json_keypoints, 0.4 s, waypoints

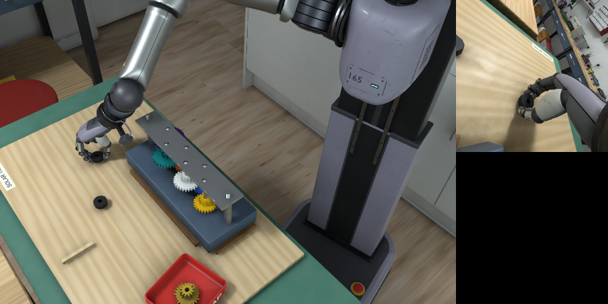R 507 -466 887, 0 0 -100, 64 -77 0, 22, tips 13 20 104, 21 54 105, 5 54 105, -8 34 53. Base. Camera 928 239 1730, -54 -40 -74, -60 80 1
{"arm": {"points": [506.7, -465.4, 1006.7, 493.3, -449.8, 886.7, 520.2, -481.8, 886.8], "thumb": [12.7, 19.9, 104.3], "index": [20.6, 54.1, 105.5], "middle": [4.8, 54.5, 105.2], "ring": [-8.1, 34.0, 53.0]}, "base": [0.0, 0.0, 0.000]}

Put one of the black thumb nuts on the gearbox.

{"arm": {"points": [500.5, -459.2, 1040.0, 489.4, -451.8, 920.0, 511.5, -466.9, 920.0], "thumb": [15.6, 47.5, 94.4], "index": [17.6, 38.2, 100.5], "middle": [4.8, 40.5, 99.2], "ring": [-8.1, 34.0, 51.0]}, "base": [-0.1, 0.0, 0.000]}
